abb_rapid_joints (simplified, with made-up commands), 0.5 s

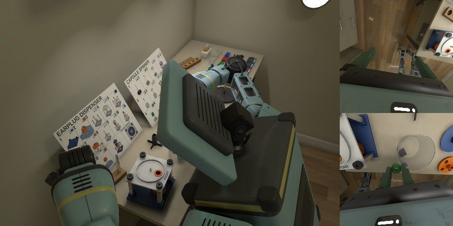R joints 138 60 -106 132 -80 86 55, 375 -250 174, -1 0 -100, 25 -97 0, 27. L joints 11 135 35 113 135 -84 41, 398 291 356, 0 -1 -100, 0 -100 1, 110. Torso joints 409. Base. Camera 41 583 1048, 33 -70 -63, -91 -43 1
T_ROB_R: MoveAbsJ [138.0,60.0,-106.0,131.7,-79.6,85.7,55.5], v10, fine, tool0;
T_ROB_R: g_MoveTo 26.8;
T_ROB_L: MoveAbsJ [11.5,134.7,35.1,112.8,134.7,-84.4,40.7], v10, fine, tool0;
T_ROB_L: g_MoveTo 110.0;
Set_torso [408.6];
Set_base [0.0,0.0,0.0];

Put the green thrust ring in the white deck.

T_ROB_R: MoveAbsJ [135.7,36.9,-102.6,120.6,-76.6,81.6,72.0], v300, fine, tool0;
T_ROB_R: g_MoveTo 17.4;
T_ROB_L: MoveAbsJ [11.7,134.6,35.2,112.7,134.8,-84.5,40.7], v10, fine, tool0;
Set_torso [407.3];
Set_base [0.1,0.2,0.0];
